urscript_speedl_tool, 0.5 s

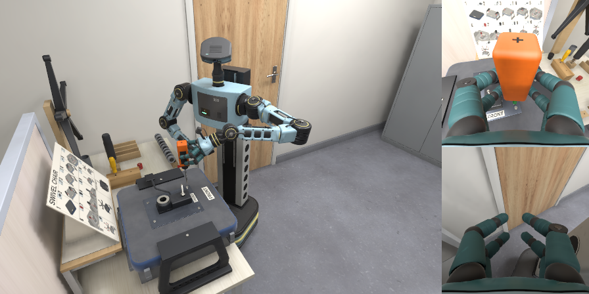R -143 981 1551, 10 43 90, 99 0 -11, 21, tips 18 -19 131, 19 18 131, -19 18 131, -19 -18 131. L -167 591 885, -89 41 -19, -22 -2 98, 35, tips 18 27 130, 19 -24 130, -19 -25 130, -19 26 131. Base. Camera 1635, -1 52 85, 100 2 0

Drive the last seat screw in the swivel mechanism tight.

speedl(in_tool([0.000, 0.000, 0.000, 0.00, 0.00, 0.00]), a=5) # right
rq_move(207) # right
set_thumb([0.000, 0.000, 0.000]) # right
set_index([0.000, 0.000, 0.000]) # right
set_middle([0.000, 0.000, 0.000]) # right
set_ring([0.000, 0.000, 0.000]) # right
speedl(in_tool([-0.004, 0.005, 0.004, 0.00, 0.00, 0.00]), a=5) # left
rq_move(209) # left
set_thumb([0.000, 0.000, 0.000]) # left
set_index([0.000, 0.000, -0.002]) # left
set_middle([0.000, 0.000, -0.002]) # left
set_ring([0.000, -0.002, 0.000]) # left
set_base([0.000, 0.000, 0.000])
